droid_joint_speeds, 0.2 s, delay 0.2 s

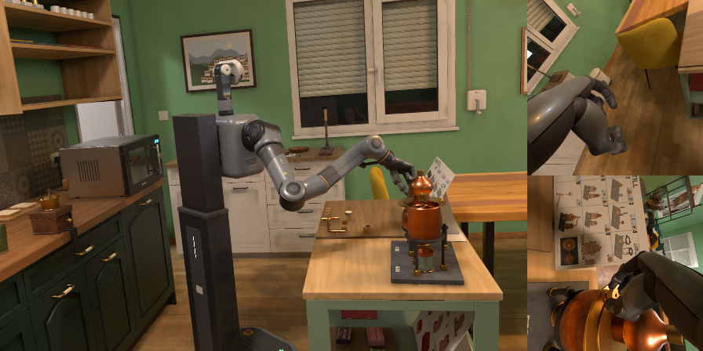R joints -21 42 34 119 28 -74 -12, 379 -644 1007, -8 -48 -88, 99 -15 -1, 16, tips 17 32 123, 25 64 124, 6 65 124, -13 40 61. L joints 10 37 10 126 39 -97 13, 521 351 1057, 0 0 -100, -100 9 0, 17, tips 17 -23 108, 26 -69 109, 6 -44 75, -13 -40 67. Torso joints 700. Base. Camera -1165 -1654 1464, 63 75 -20, 75 -65 -8

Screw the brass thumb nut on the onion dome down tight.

[0.86, 0.07, -0.55, -0.81, -0.92, -1.15, 1.27, 0.98, -0.006, -0.038, 0.013, 0.005, 0.015, 0.004, 0.000, 0.019, 0.004, 0.000, 0.005, -0.006, -0.01, 0.00, 0.01, 0.00, 0.00, 0.00, 0.00, 0.82, 0.000, 0.000, 0.000, 0.000, 0.000, 0.000, 0.000, 0.000, 0.000, 0.000, 0.000, 0.000, 0.000, 0.000, 0.000, 0.00]
